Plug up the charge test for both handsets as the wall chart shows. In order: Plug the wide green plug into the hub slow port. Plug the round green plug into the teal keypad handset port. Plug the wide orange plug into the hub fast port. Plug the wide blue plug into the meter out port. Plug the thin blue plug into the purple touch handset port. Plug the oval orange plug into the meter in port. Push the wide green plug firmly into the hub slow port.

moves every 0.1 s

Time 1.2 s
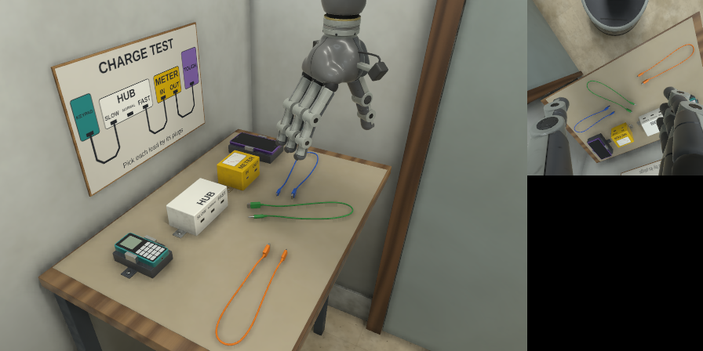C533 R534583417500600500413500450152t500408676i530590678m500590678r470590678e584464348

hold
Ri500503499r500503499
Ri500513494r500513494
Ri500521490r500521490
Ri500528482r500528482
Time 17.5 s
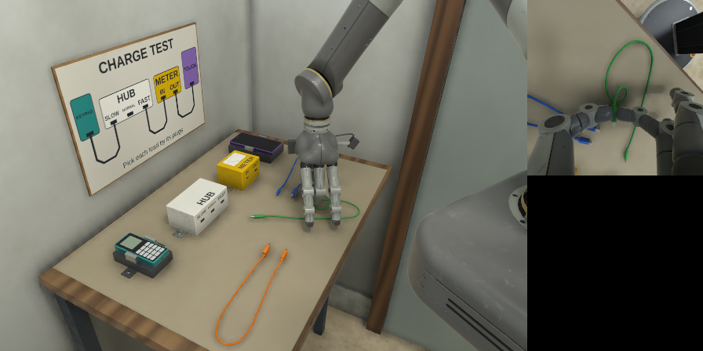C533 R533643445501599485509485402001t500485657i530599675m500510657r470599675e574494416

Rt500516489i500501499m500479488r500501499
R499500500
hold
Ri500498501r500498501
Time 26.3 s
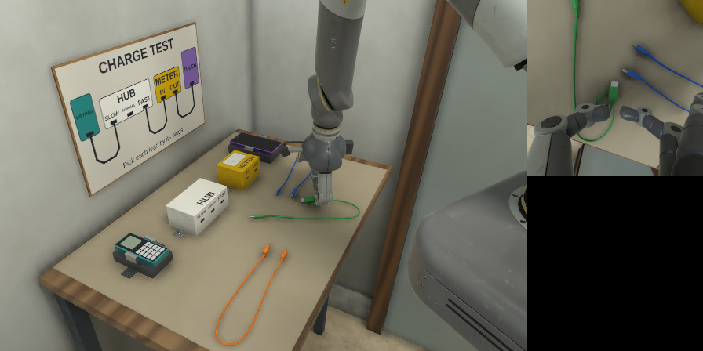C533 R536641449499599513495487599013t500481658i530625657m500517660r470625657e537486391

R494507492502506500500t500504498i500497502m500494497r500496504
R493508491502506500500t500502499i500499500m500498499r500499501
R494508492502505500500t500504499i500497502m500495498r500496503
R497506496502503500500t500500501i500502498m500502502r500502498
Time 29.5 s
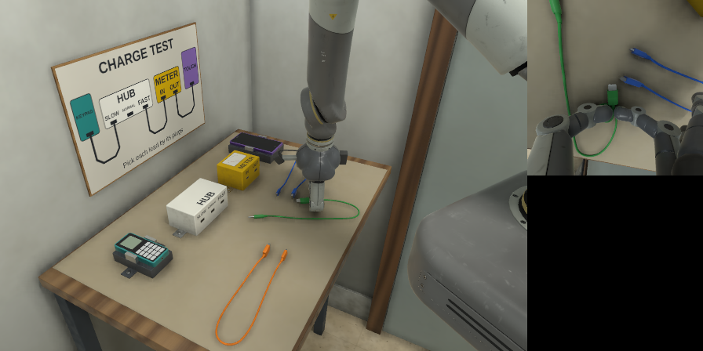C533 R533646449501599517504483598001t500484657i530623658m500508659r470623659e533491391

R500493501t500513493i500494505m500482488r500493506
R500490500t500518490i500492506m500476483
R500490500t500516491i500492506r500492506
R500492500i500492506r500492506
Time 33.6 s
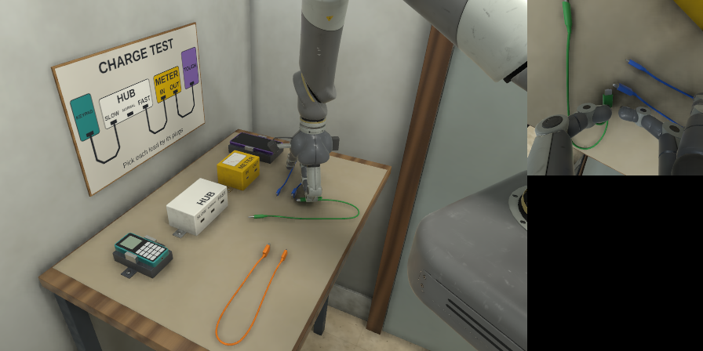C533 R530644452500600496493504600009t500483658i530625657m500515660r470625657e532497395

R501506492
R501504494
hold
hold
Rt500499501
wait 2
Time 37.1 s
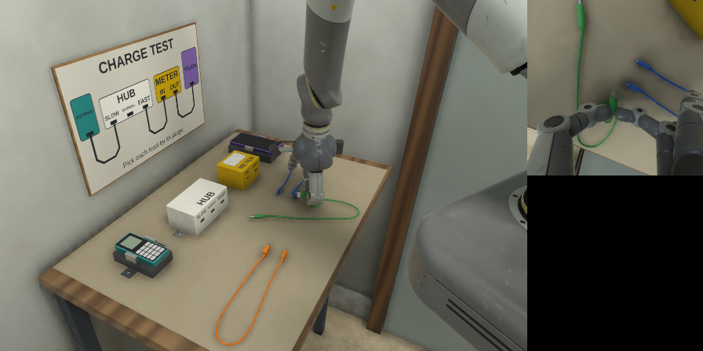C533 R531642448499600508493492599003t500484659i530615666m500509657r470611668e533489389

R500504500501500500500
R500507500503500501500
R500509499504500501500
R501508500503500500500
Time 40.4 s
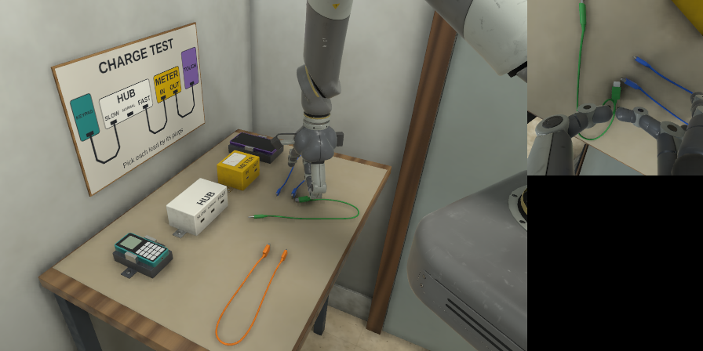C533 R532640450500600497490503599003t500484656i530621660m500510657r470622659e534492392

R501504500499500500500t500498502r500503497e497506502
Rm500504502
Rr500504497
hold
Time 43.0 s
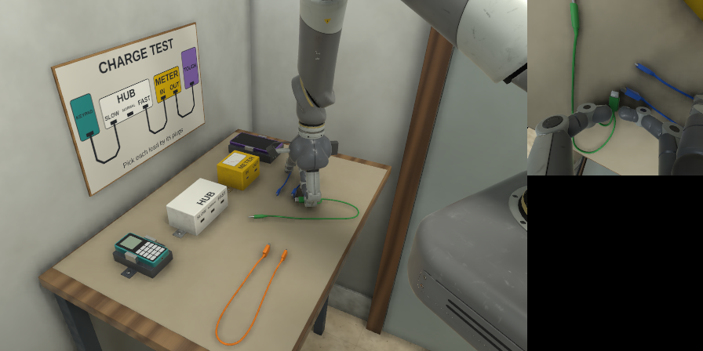C533 R529646450500600496492504600009t500483657i530625657m500515660r470625657e531497394

R500503497501500500500
R500504498507500501500t500498502
R500503499512500501500t500499500
R501501499509500501500t500500501
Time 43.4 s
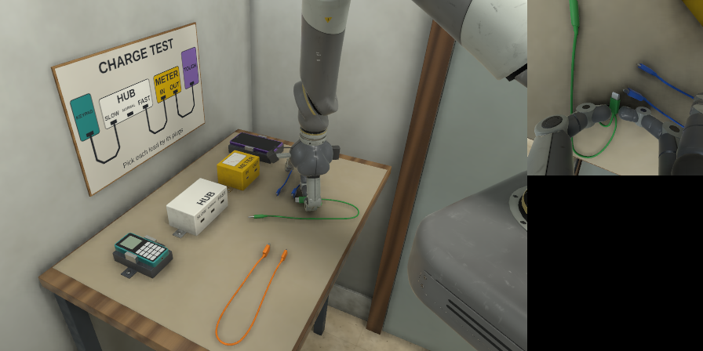C533 R529646449499600507491493599010t500482658i530625657m500515660r470625657e531494392

Rt500500501
Rt500500501
hold
Rt500504500m500496500
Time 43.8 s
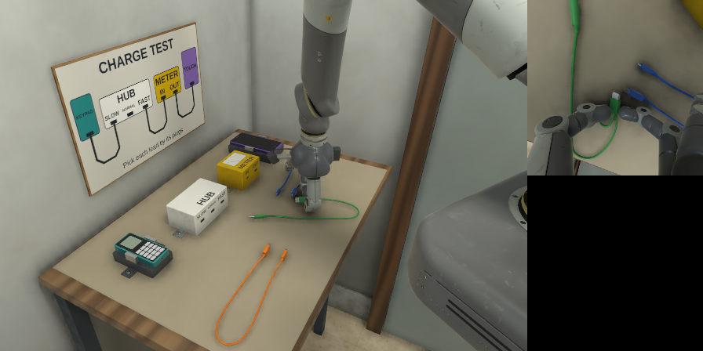C533 R529647449499600508492492599010t500482658i530625657m500516660r470625657e532493392

Rt500502499m500496498r500499501
Rt500509495i500496503m500486492r500494505
R500502501t500515491i500493506m500477485r500493506
Rt500517490i500493506m500476484r500493506
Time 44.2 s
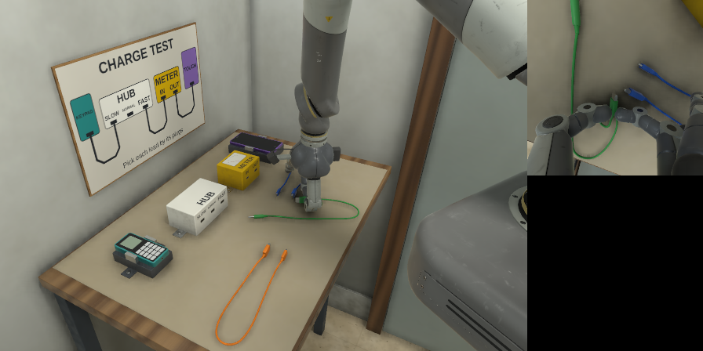C533 R529647448499600508492492599002t500483657i530620661m500509655r470620661e532493392

Ri500492506m500479488r500492506
R500501502t500517490i500492506m500480489r500492506
R500499502i500492506r500492506
R500496502t500518489i500492505r500492505
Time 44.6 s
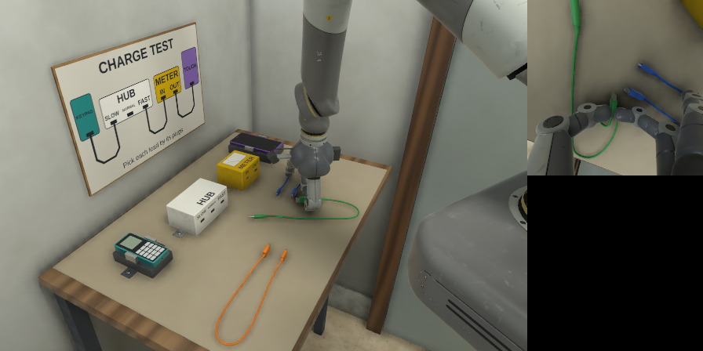C533 R529646449499600508492492599002t500484658i530612667m500509656r470611668e532493392

R500493501i500492505m500479488r500492505
R500490500t500518489i500492505r500492505
R500490500i500492505r500492505
R500492500
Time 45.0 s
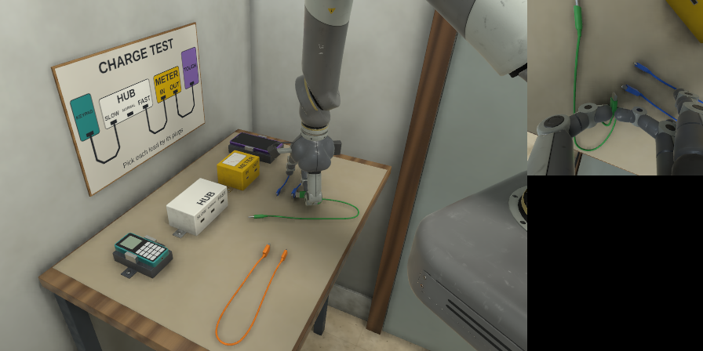C533 R530642449499600508492492599001t500484658i530602673m500509656r470602674e532490390

R500495500
hold
hold
hold
R500504500501500500500
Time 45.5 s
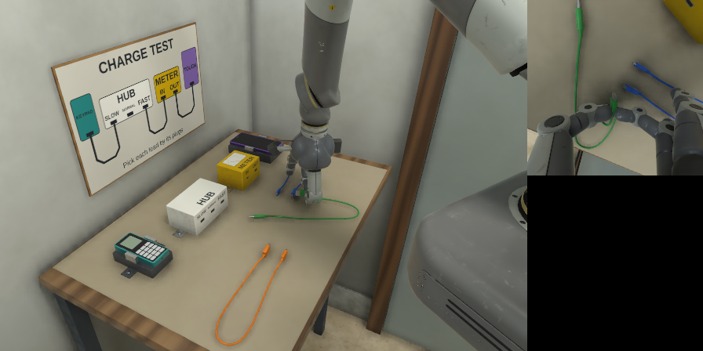C533 R529641449499600508492492599001t500484659i530600675m500509656r470599675e532490389

R500508500503500500500
R500509499504500500500
R500508499503500500500
R500506499502500500500
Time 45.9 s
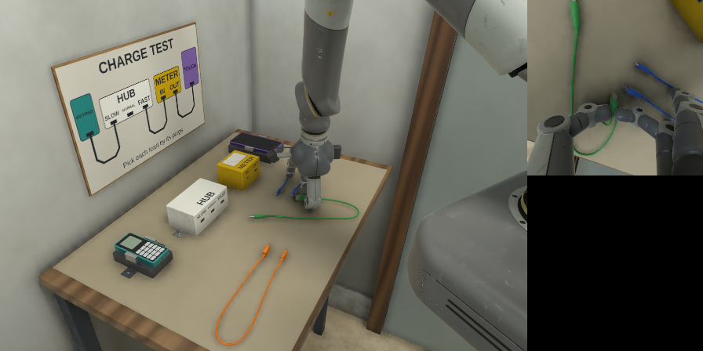C533 R529645449499599513492487599001t500484659i530600675m500509656r470599675e532491390

R500504500t500514491m500483490
R501502500t500505497m500493497
Rt500499500m500500501
Rt500498500m500501500
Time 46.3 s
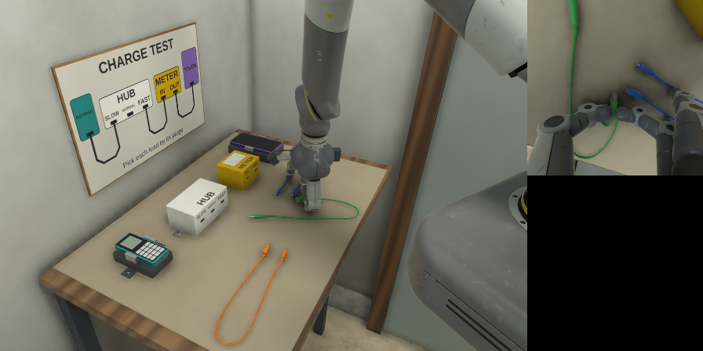C533 R529646449499599514492486599003t500484659i530600675m500510657r470599675e532491391

Rt500496500m500502500
Rt500495500m500503499
hold
Rt500496500
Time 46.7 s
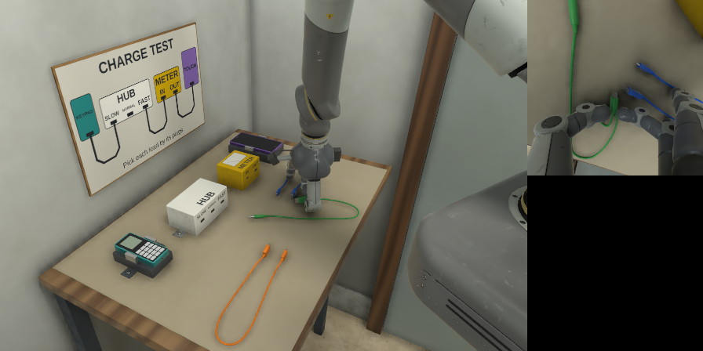C533 R530646449499599513492487599008t500481658i530600675m500513657r470599675e532491391

Rt500496500i500502499m500501500r500502499
Ri500512492m500502502r500512492
Ri500518488m500503503r500514491
R500495500t500499501i500517488r500514491
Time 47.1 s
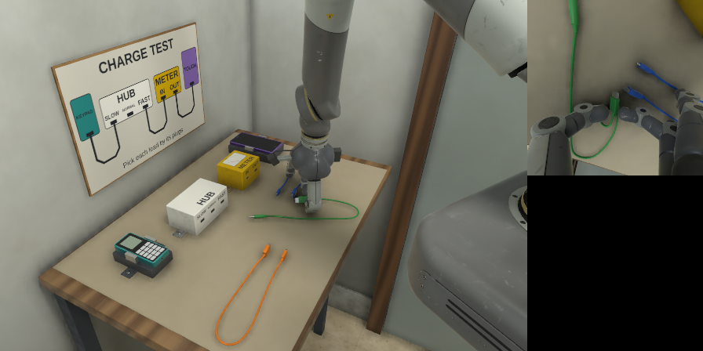C533 R530646449499599513492487599013t500478657i530608669m500515658r470607670e532491391

R500490500i500513491m500502501r500514490
R500487500t500501501i500508493m500502501r500511491
R499488500t500502500i500506495r500508493
R499492500r500505495
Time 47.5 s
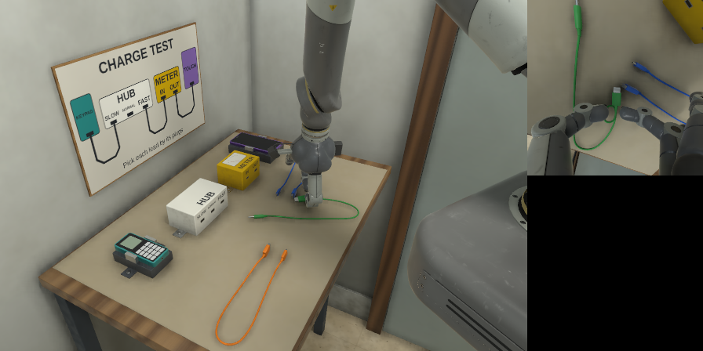C533 R529641448499599514492486599016t500478658i530622659m500517660r470621660e533488388

R500496501i500503498
hold
Rr500501499
hold
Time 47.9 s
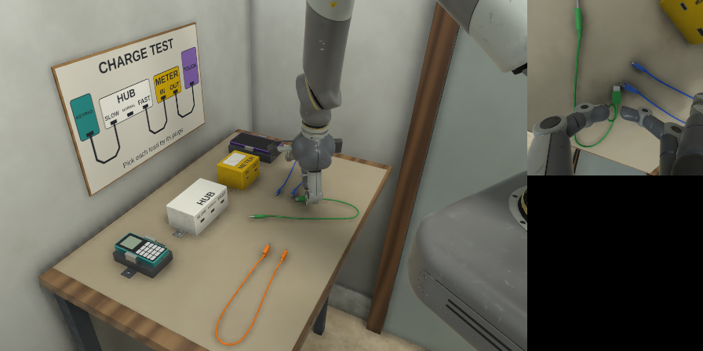C533 R530640449499599513492486599015t500479658i530625657m500518660r470624657e533488388

Rr500501500
hold
hold
R496504502498497500500
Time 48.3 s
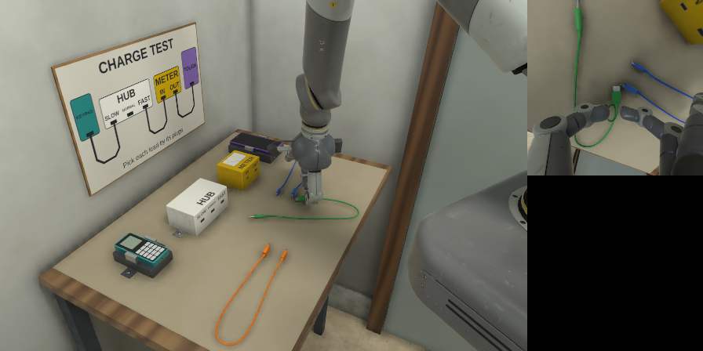C533 R529640449499599513492487599015t500479658i530625657m500518660r470626656e533488388

R492509504496494500500
R494511504
R498510501
R500508499
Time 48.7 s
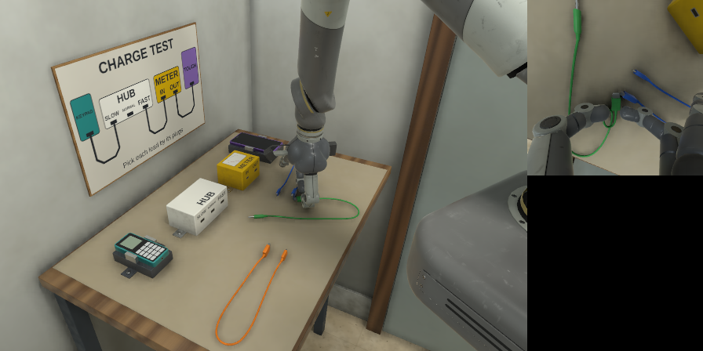C533 R527644450499600510486490599015t500479658i530625657m500518660r470625657e532492391

R500507500
R500505501t500501500
R500503500
hold
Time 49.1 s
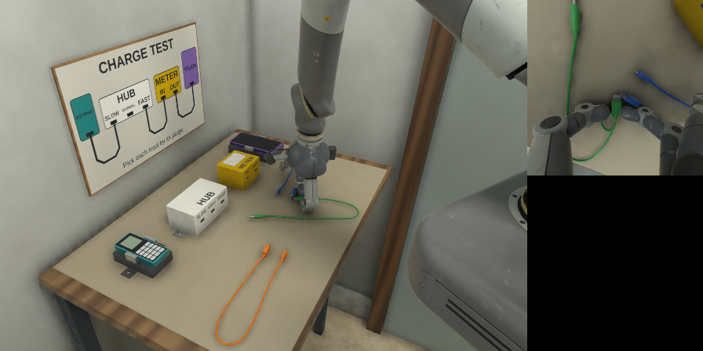C533 R527647450498600510486490599015t500480658i530625657m500518660r470625657e532493392

Rt500504500m500496500
Rt500505500m500495500
Rm500495500
Rt500499500m500499500
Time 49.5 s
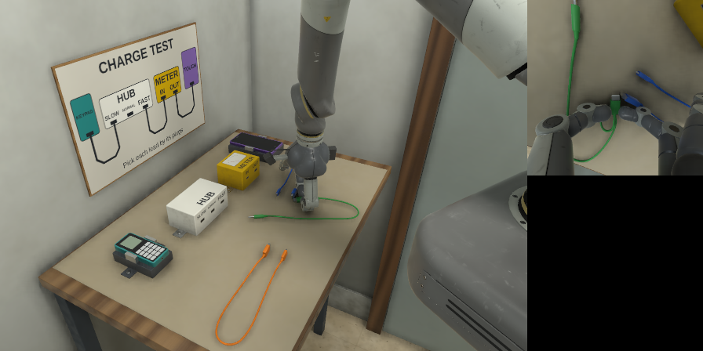C533 R527647450498600510486490599010t500482658i530625657m500515661r470625657e532493392

R501501501t500503498i500499501m500494497r500498501
Ri500498502r500497502
Ri500497503r500497502
R501498500r500496504
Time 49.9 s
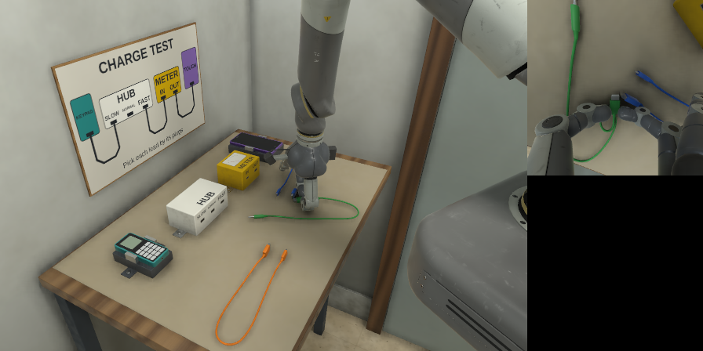C533 R527647450498599510486490599009t500482658i530623659m500514660r470622659e532493392

R501496500i500498502
R500494501i500498501r500496504
R500493500t500504498i500498501m500494497r500499501e497497495
R500493500
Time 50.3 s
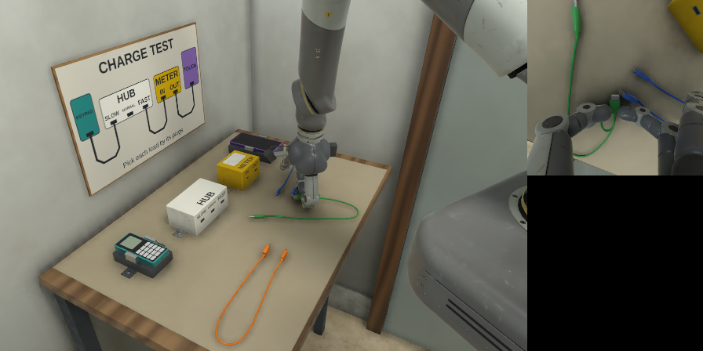C533 R527644450498599510487490599008t500482658i530618663m500514660r470619662e532492391

R499493499t500505497i500501499m500492496
Rr500499500
Rt500506497i500503497m500491495r500499501
hold
